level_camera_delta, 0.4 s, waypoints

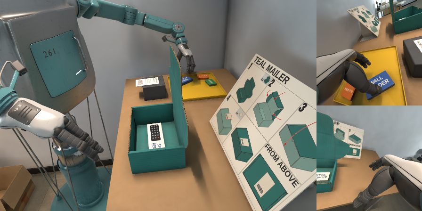R -195 279 332, 26 92 28, 86 -8 -51, 96, tips 15 -12 123, 21 106 124, 4 106 125. L 94 432 1062, -21 96 -20, -60 4 80, 71, tips 15 -4 125, 21 -90 125, 4 -90 125. Base. Camera 512, -5 52 86, 100 9 0

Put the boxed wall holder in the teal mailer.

R500500500t500500500i500500500m500500500 L501559503500500500501t500500500i500500500m500500500 B500500500
